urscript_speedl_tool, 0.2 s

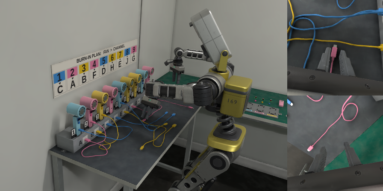R 267 645 1837, 0 100 -1, -46 1 89, 42. L 52 783 1525, -34 80 -49, -83 0 56, 22. Base. Camera 808, 2 39 92, 100 -6 0

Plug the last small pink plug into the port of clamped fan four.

speedl(in_tool([0.000, 0.000, 0.000, 0.00, 0.00, 0.00]), a=5) # right
rq_move(157) # right
speedl(in_tool([-0.022, 0.001, 0.037, -0.01, 0.01, -0.05]), a=5) # left
rq_move(205) # left
set_base([0.000, 0.000, 0.00])
